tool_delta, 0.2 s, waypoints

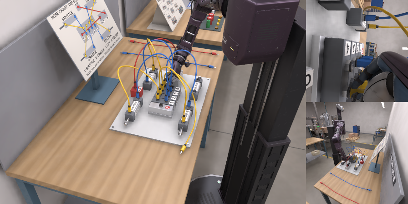R 62 904 1245, -71 66 -22, 21 -9 -97, 0, tips 6 34 102, 13 50 105, 6 38 52, -8 36 46, -18 35 42. Base. Camera 1839, 0 64 77, 100 1 0

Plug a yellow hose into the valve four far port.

R502498504501502499501t506514495i504485494m500500500r500500500l501499501 B500501500
